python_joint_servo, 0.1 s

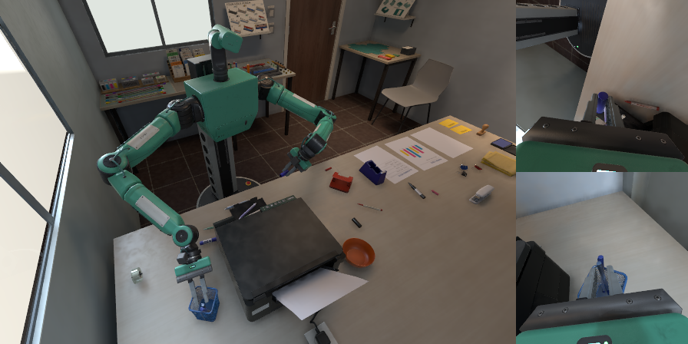R joints 84 64 -104 83 -150 36 -104, 769 -551 125, 80 -24 -55, -29 -96 0, 19. L joints 64 32 -65 100 -78 91 -20, 507 53 152, -38 -42 -83, 91 0 -42, 17. Torso joints 579. Base. Camera 1121 -571 927, -60 44 -67, 61 80 -2
right.servo_j([1.469, 1.110, -1.811, 1.450, -2.612, 0.623, -1.808])
right.gripper.move(0.019)
left.servo_j([1.122, 0.558, -1.132, 1.744, -1.361, 1.591, -0.341])
left.gripper.move(0.017)
torso.move(0.579)
base.move(0.000, 0.000, 0.000)

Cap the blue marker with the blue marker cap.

right.servo_j([1.498, 1.178, -1.795, 1.564, -2.574, 0.679, -1.806])
right.gripper.move(0.030)
left.servo_j([1.122, 0.558, -1.132, 1.745, -1.361, 1.591, -0.340])
left.gripper.move(0.009)
